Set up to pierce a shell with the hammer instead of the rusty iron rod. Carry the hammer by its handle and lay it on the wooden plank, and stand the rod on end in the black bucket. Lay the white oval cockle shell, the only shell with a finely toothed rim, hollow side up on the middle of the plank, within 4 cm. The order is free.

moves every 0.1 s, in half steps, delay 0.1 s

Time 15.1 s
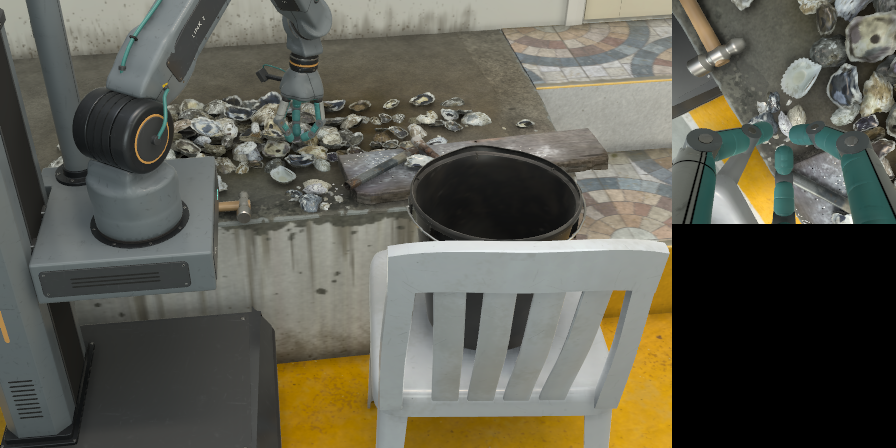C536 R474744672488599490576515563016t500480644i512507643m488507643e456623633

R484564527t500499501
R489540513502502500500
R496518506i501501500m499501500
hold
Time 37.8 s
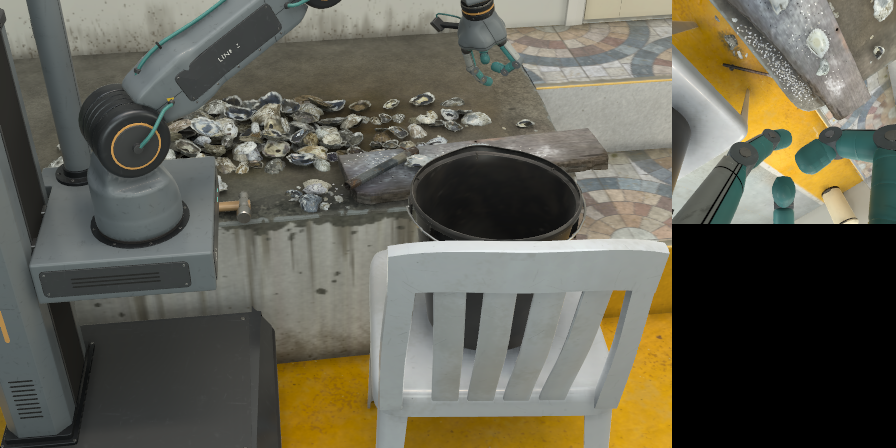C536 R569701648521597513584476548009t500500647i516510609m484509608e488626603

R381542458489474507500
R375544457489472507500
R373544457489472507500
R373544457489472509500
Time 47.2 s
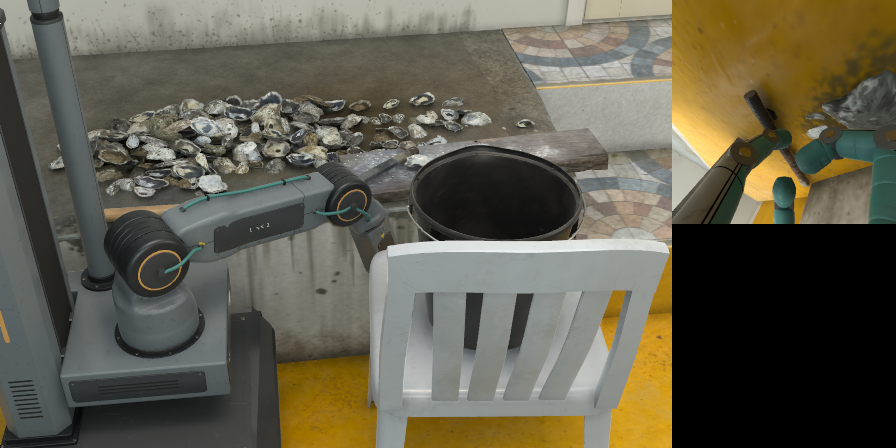C536 R558866619554582480507519598009t500500647i517510609m484510608e496743614

R511506487468466503500
R511506487468466503500
R511504487468466503500
R509504487468468503500
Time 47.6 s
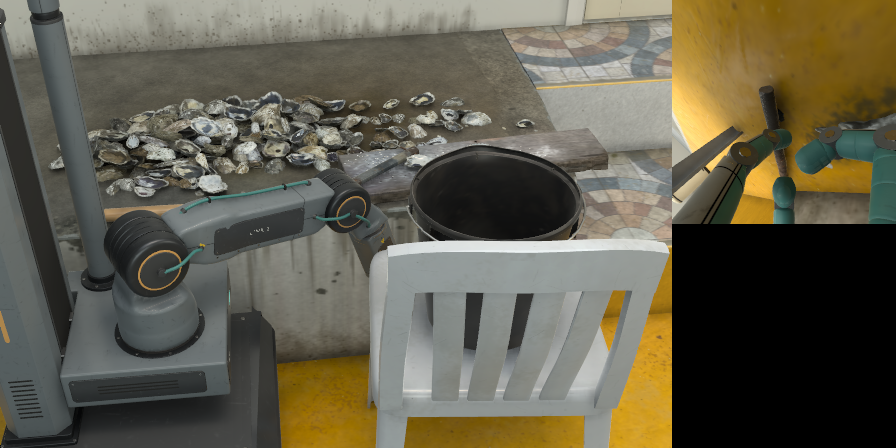C536 R560867617557579476487538592009t500500647i517510609m484510608e496747614

R509504487467468505500
R511502487465468505500
R511504487465468505500
R511504487465468507500
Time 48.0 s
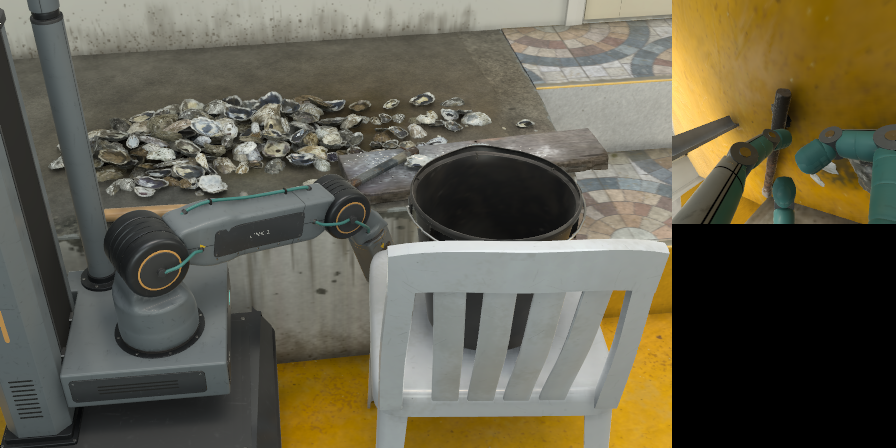C536 R562868615560575472469554578009t500500647i517510609m484510608e496750614

R511504489465470507500
R509502489467472507500
R507502489469474505500
R505500492480482504500
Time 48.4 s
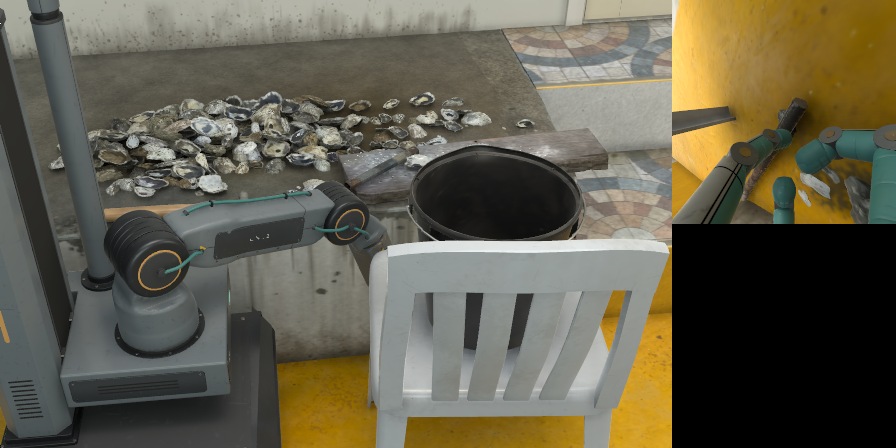C536 R564869612562572468454566559009t500500647i517510609m484510608e495754613

hold
hold
hold
hold
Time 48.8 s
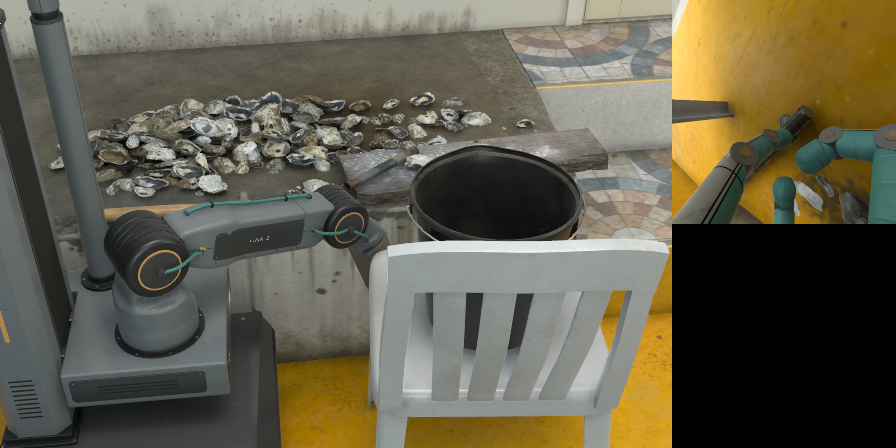C536 R564869611563570467448570549009t500500647i517510609m484510608e495755613

R506500497494498497500
R513502491488494495500
R519504488483492492500
R519504486481490492500
R519504488479490492500
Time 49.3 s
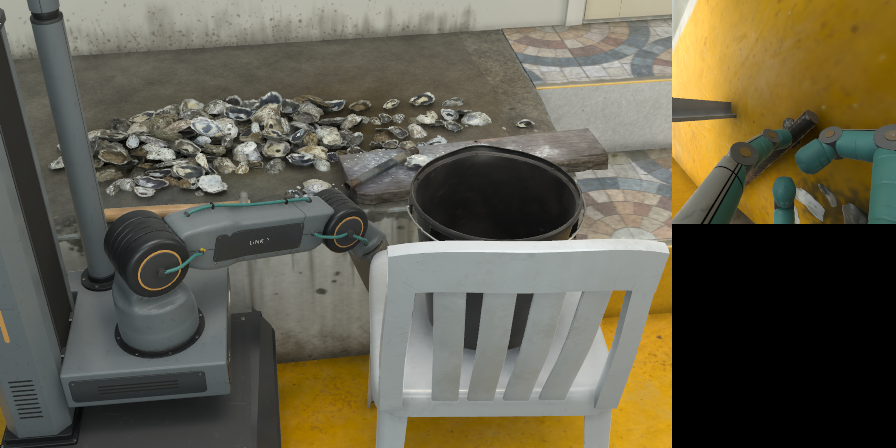C536 R566870610566567465448574544009t500500647i517510609m484510608e494758613

R517504489481490492500
R515506491485494493500
R509508493488496495500
R506512497
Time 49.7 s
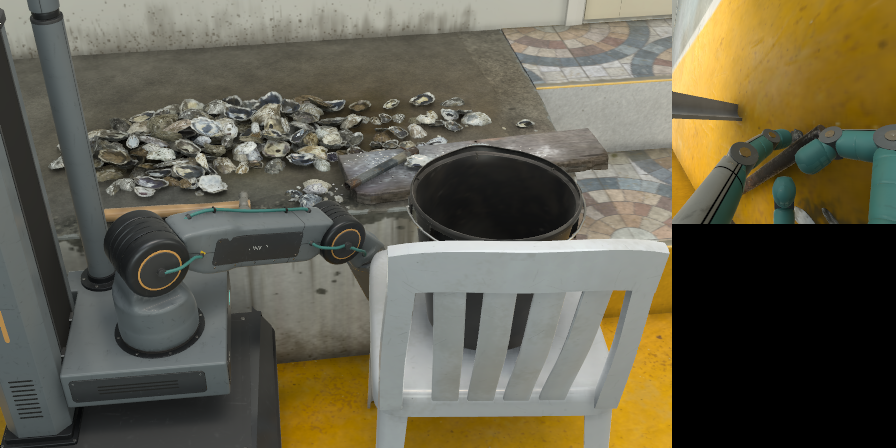C536 R569871608570560461450580532009t500500647i517510609m484510608e493765612

R502514498
R502514500
R500514500
R500514500
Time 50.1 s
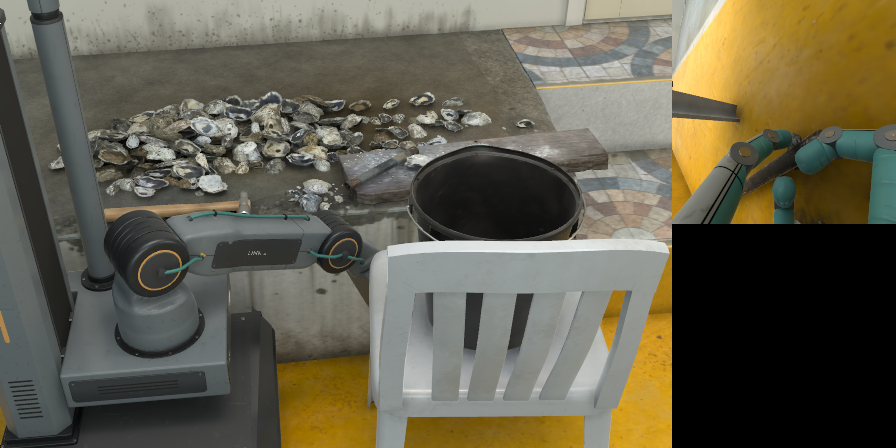C536 R570873608571558460450582529009t500500647i517510609m484510608e491769611

R500514500
R500516500
R500514500
Rt500501499
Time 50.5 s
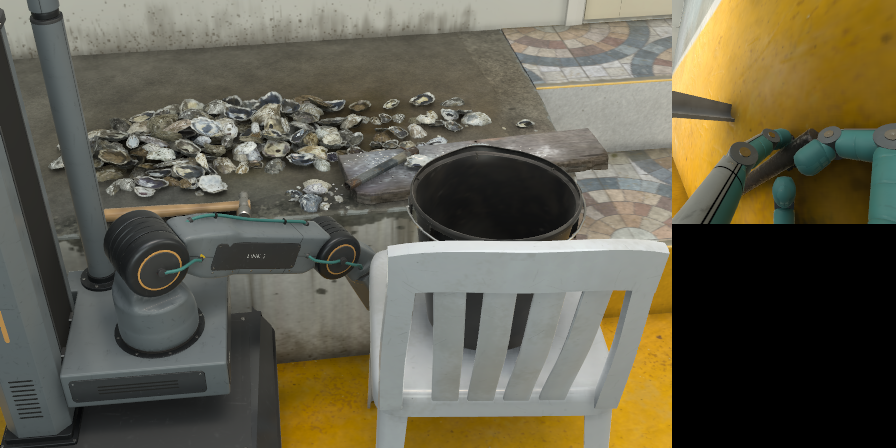C536 R570876608571558460450582529009t500499647i517509607m484510608e490773611

R502506500
hold
hold
Rt500504498i499502503
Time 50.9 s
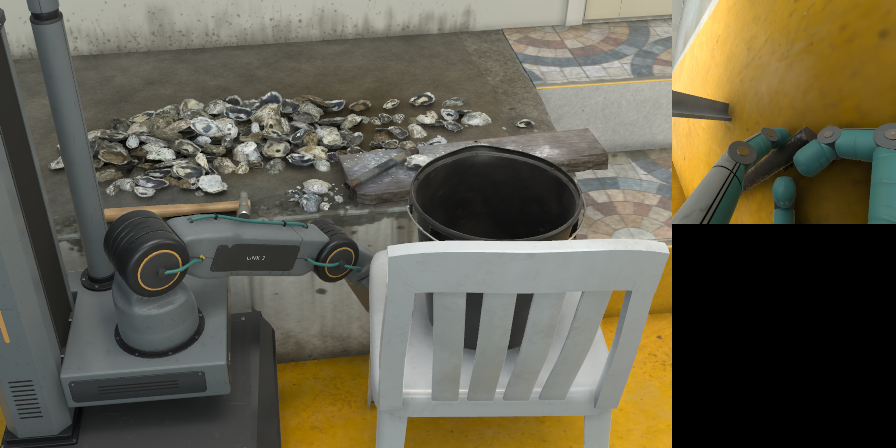C536 R570877608571558460450582529011t500498648i517509606m484510608e490774610

Ri500501503
R498502500502498502500i500501503
R494500503505500506500t500505498
R485500507509500511500t500506497i501500502
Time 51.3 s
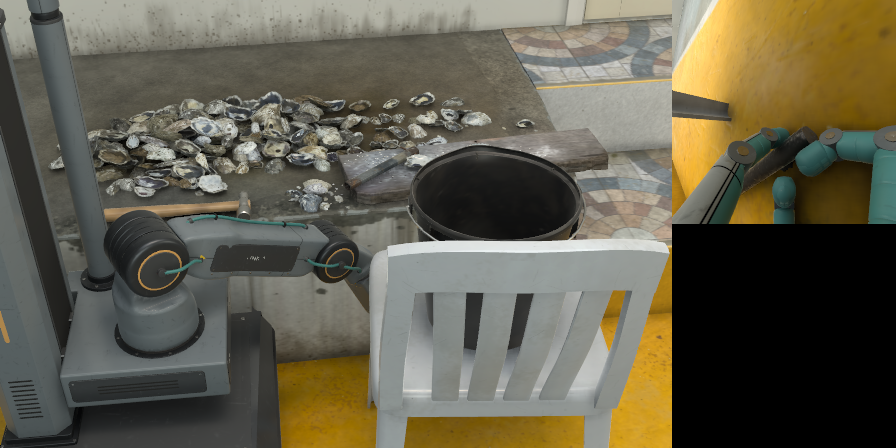C536 R570877608571558460450582529011t500498648i516511608m484510608e490774610

R479498510511500515500i501499502
R473498514512500519500t500508496i501499501
R471498516512502519500t500509495
R471498516512502519500t500510494i501499500
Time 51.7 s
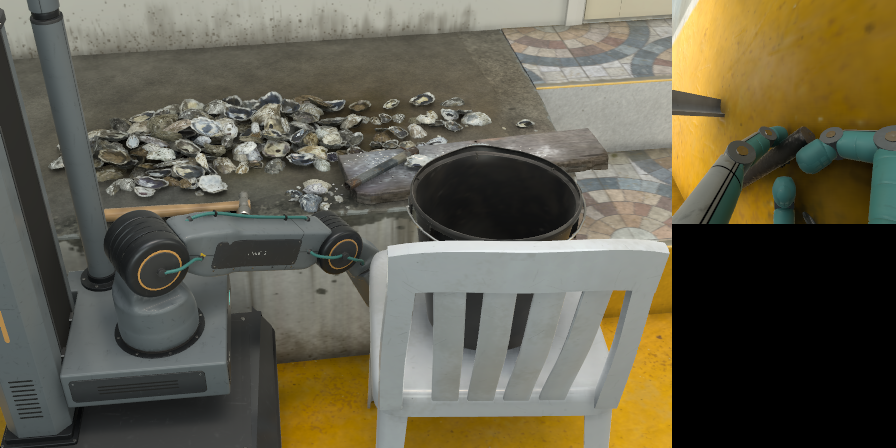C536 R567877609567565463445576534013t500496649i516511610m484510608e492768611

R471498516512504519500t500511494
R471498516515504517500t500511494i500499499
R473496516515504517500
R473498516515504515500t500506497i500500499
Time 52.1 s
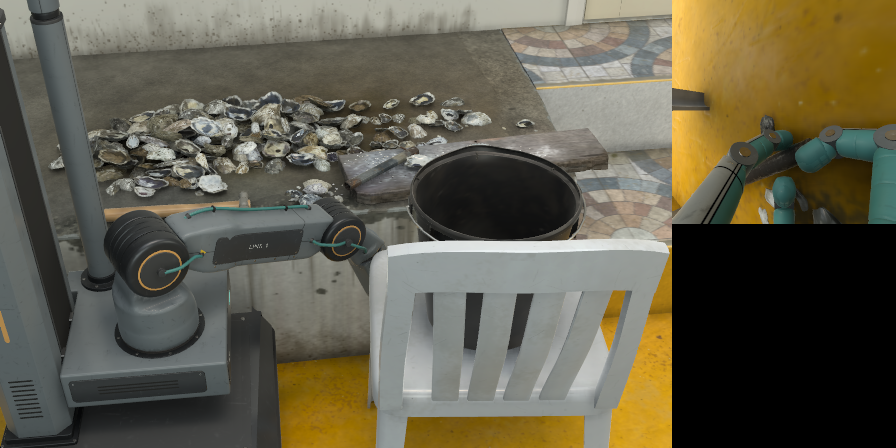C536 R562877612559574467438567540011t500502646i517510610m484510608e494761612

R473498516513504515500t500505497
R473498516513504515500
R472498518513504515500
R472498518515504515500t500505497
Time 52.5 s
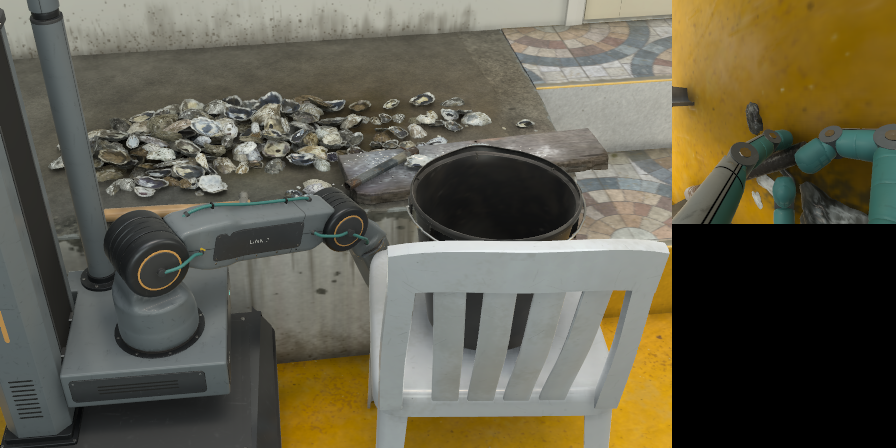C536 R558877615552581471434559546010t500501646i517509609m484510608e495756613

R472500518515504513500
R474500518515506513500t500505497
R474500520515506513500
R474500520515506513500
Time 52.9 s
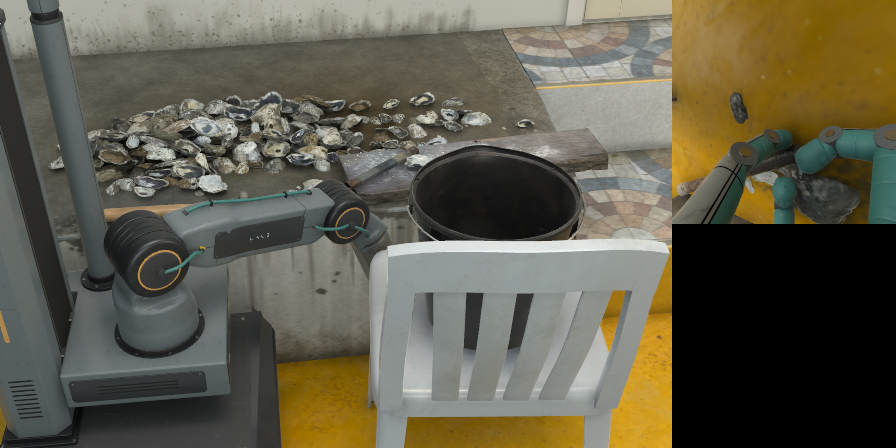C536 R554876618545586477431550552010t500500647i517509609m484510608e495752613

R472500520515506513500
R472500520513506511500
R474500520513508511500
R474500520513508511500
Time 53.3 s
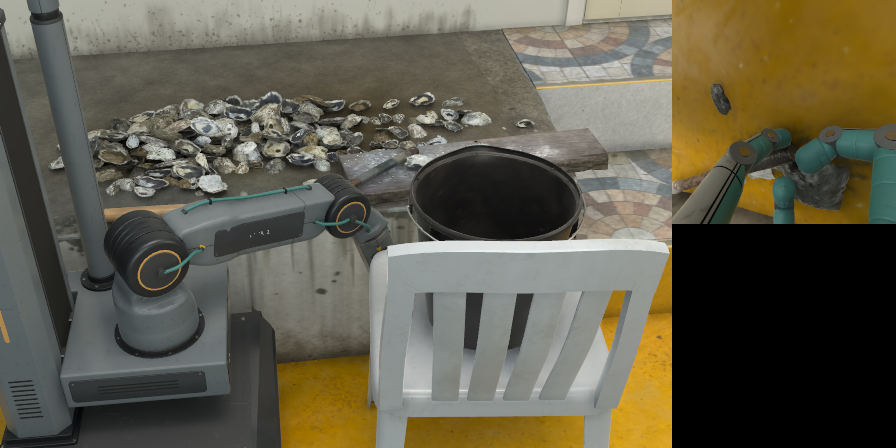C536 R549876621538591482430541559010t500499647i517509609m484510608e496749614

R474500520515508513500
R476500520513506511500
R479500516511506509500
R485500513509504507500
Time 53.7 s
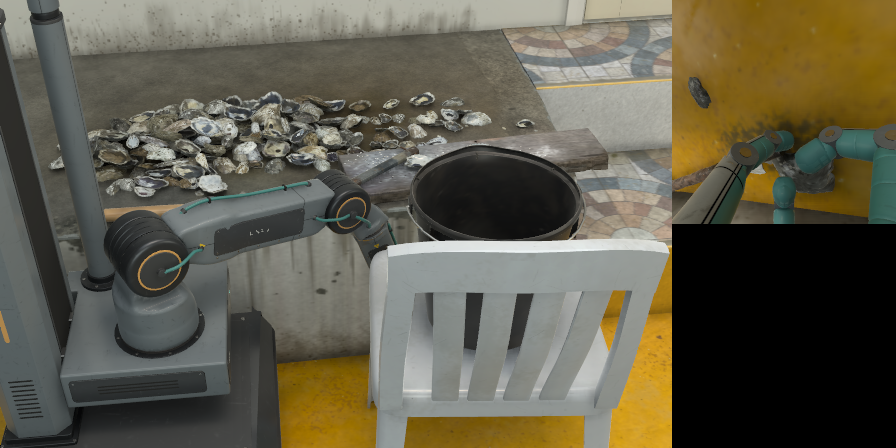C536 R545876625531594488430532564011t500503645i517509609m484510608e496747614

Rt500501499
hold
Rt500500501
Rt500500501
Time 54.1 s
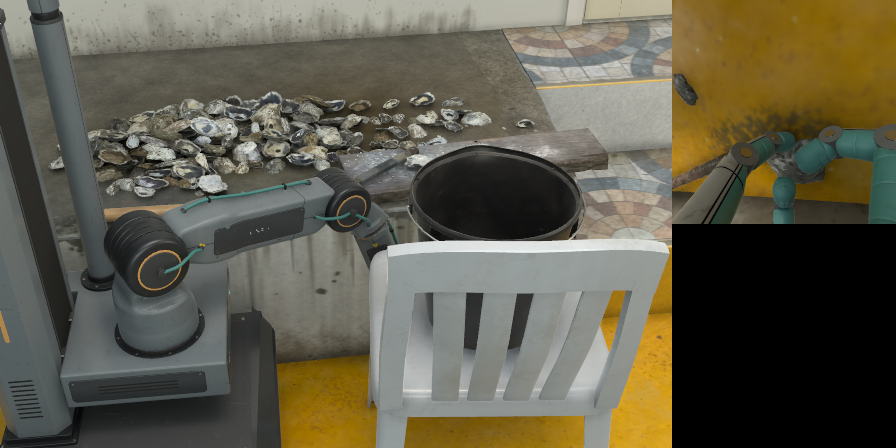C536 R543876627528595491431527567012t500503645i517509609m484510608e496746614

Rt500499501
R498498500t500498501
R498490500
R498478500500502500500t500497501
R502466500500504500500t500498501
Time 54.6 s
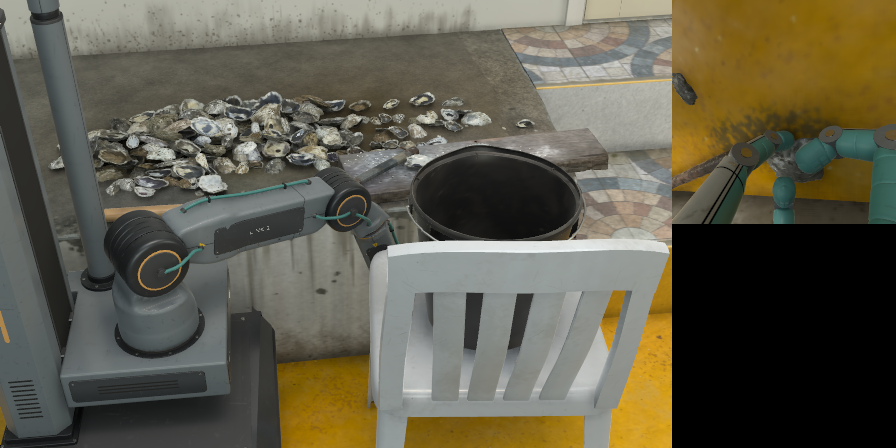C536 R543876627528596491430527567011t500502646i517509609m484510608e496745614

R504458500502506498500
R508458499502510496500
R516460501505514490500
R522468502507518487500
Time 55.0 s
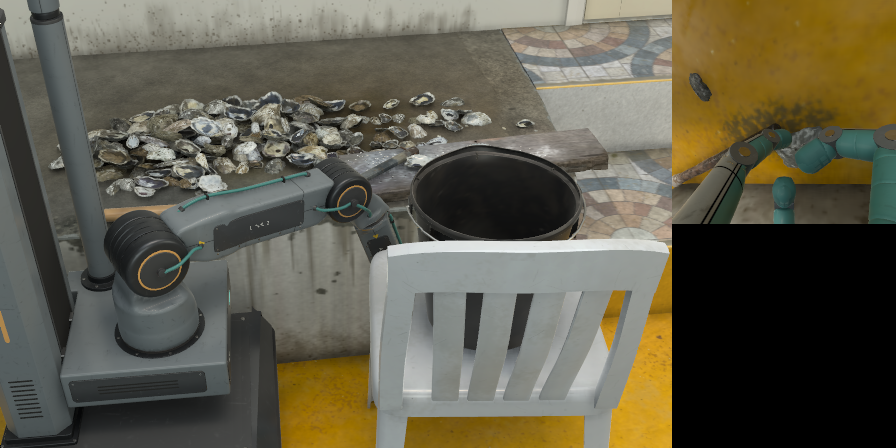C536 R544870627529595491433527569010t500500647i517509609m484510608e496740614

R530474505509522483500
R532480505512524481500
R534482505514526479500
R532484505516530481500
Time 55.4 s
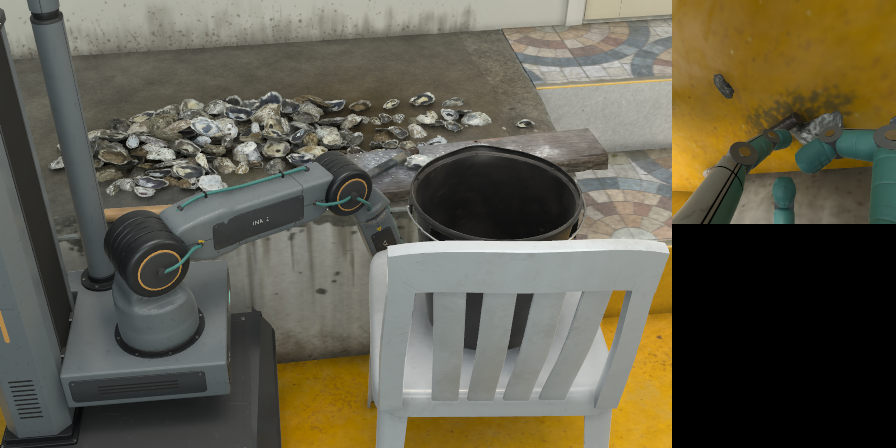C536 R548866627536593491444529578010t500500647i517509609m484510608e496736614

R528488504517534483500
R520490504519538486500
R512492501519538490500
R506494501519538492500
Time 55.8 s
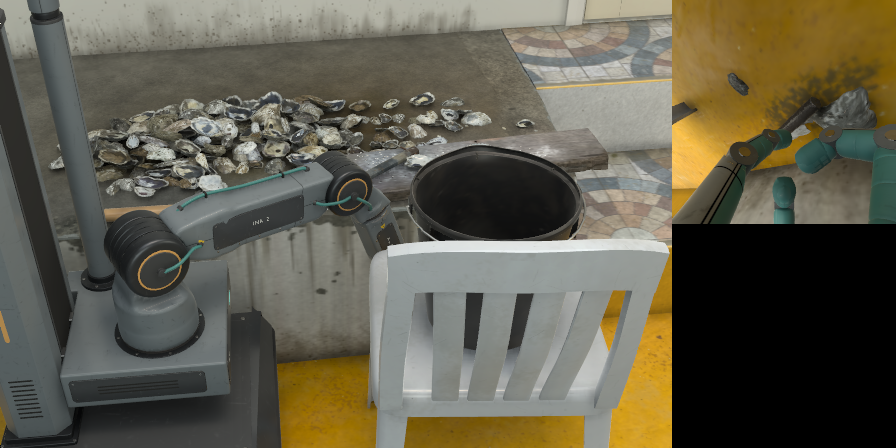C536 R553864628543590493463525589010t500500647i517509609m484510608e497737614

R504494500519538494500
R500496500518536496500
R500496500516532497500
R500496500512520499500
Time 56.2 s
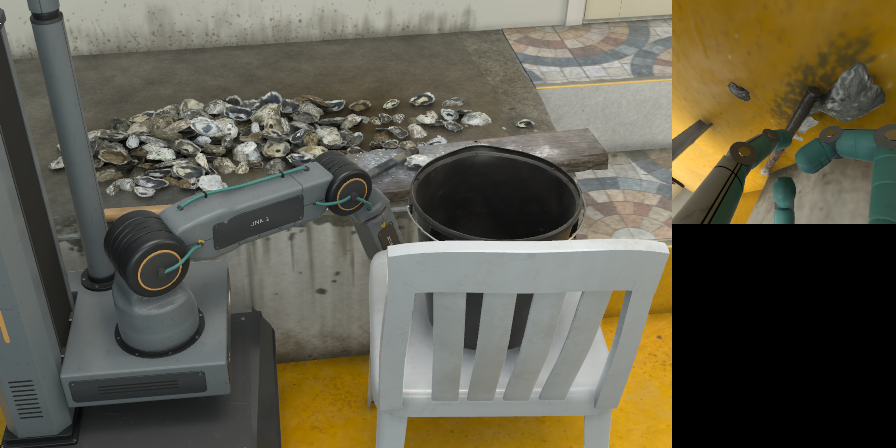C536 R554863628545589493485516597010t500500647i517509609m484510608e496736614

hold
R500498500
hold
hold
